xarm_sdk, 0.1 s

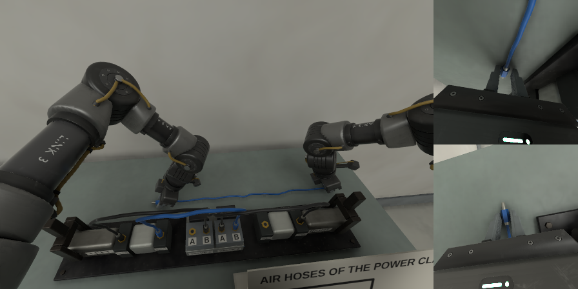R 547 -395 17, 9 -49 -87, -98 -18 0, 21. L 432 237 17, -10 49 -86, -98 -18 1, 24. Base. Camera 132 6 616, 71 6 -70, 8 -100 0
right.set_servo_cartesian([546.7, -394.6, 16.9, 179.8, -29.8, -79.6])
right.set_gripper_position(159)
left.set_servo_cartesian([432.2, 237.0, 16.5, 179.6, 30.2, -79.8])
left.set_gripper_position(182)
base.move(0.0, 0.0, 0.0)

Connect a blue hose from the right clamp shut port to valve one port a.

right.set_servo_cartesian([547.1, -395.0, 16.7, 179.7, -30.3, -79.6])
right.set_gripper_position(0)
left.set_servo_cartesian([432.4, 237.7, 16.6, 179.5, 29.7, -80.4])
left.set_gripper_position(0)
base.move(0.1, 0.0, 0.0)
